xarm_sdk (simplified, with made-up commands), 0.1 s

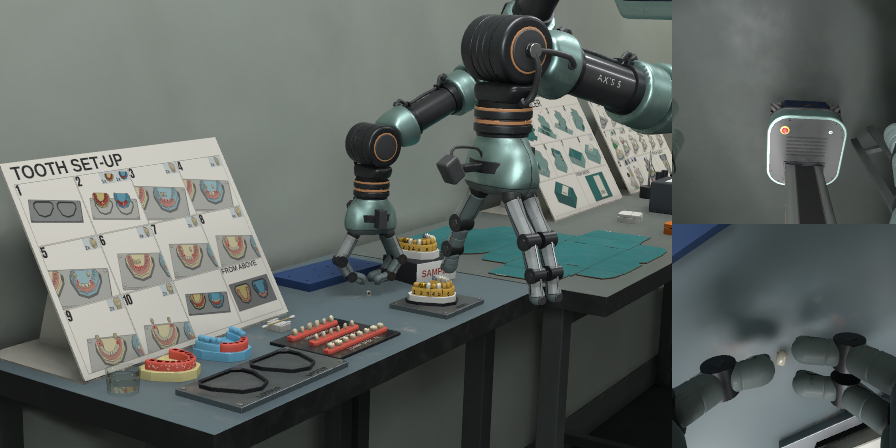R 284 -475 838, 1 0 -100, -99 15 -1, 9, tips 0 -14 129, 12 13 130, -12 12 130. L 572 144 1020, 0 0 -100, 0 -100 0, 126, tips 0 75 145, 12 -74 147, -12 -74 147. Base. Camera 1363 995 1293, -56 -81 -19, -83 56 2
right.set_servo_cartesian([283.5, -475.4, 838.0, -179.7, -0.2, -98.7])
right.set_gripper_position(63)
right.move_thumb(0.0, -14.1, 129.4)
right.move_index(11.5, 12.5, 130.1)
right.move_middle(-11.5, 12.2, 130.1)
left.set_servo_cartesian([572.3, 144.2, 1020.4, -179.9, 0.1, 0.0])
left.set_gripper_position(850)
left.move_thumb(0.0, 75.1, 145.4)
left.move_index(11.5, -74.1, 146.5)
left.move_middle(-11.5, -74.1, 146.5)
base.move(0.0, 0.0, 0.0)

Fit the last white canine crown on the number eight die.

right.set_servo_cartesian([282.5, -475.2, 829.7, -179.7, -0.1, -99.7])
right.set_gripper_position(62)
right.move_thumb(0.0, -14.2, 129.1)
right.move_index(11.5, 12.6, 130.1)
right.move_middle(-11.5, 11.5, 130.2)
left.set_servo_cartesian([572.4, 144.3, 1020.3, -180.0, 0.1, 0.0])
base.move(0.1, 0.0, 0.0)
